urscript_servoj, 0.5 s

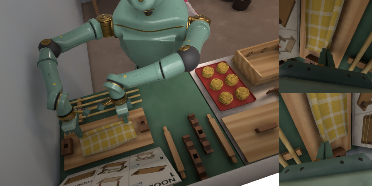R joints 122 44 -105 82 -107 76 -99, 702 -262 49, 31 14 -94, 85 41 34, 3. L joints 128 -7 -110 75 120 -94 45, 606 -63 51, 33 13 -93, -84 -41 -35, 2. Torso joints 119. Base. Camera 862 106 731, -51 -16 -84, -16 98 -9
servoj([2.1236, 0.7716, -1.8266, 1.4334, -1.8738, 1.3241, -1.7288]) # right
rq_move(248) # right
servoj([2.2339, -0.1257, -1.9148, 1.3109, 2.0881, -1.6331, 0.7805]) # left
rq_move(249) # left
set_torso([0.119])
set_base([0.000, 0.000, 0.0000])

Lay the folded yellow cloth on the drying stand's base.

servoj([2.1114, 0.8064, -1.8319, 1.4817, -1.8883, 1.3060, -1.7055]) # right
rq_move(242) # right
servoj([2.2238, -0.1374, -1.9247, 1.3320, 2.0736, -1.6199, 0.8112]) # left
rq_move(255) # left
set_base([0.000, 0.000, -0.0005])
